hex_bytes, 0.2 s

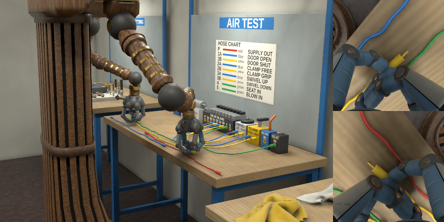R 121 627 2043, 8 98 -16, -48 18 86, 0, tips 0 35 115, 13 1 157, 1 -7 139, -10 1 156. L -205 617 2659, -8 98 16, -45 -18 88, 0, tips 0 -35 116, 11 -1 158, 0 6 140, -12 -1 158. Base. Camera 628, 0 20 98, 100 0 0

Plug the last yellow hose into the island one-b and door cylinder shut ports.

8027E5777800800800FFF800800800800800800800800800800800800802825733800800800FFF800800800800800800800800800800800800800800800
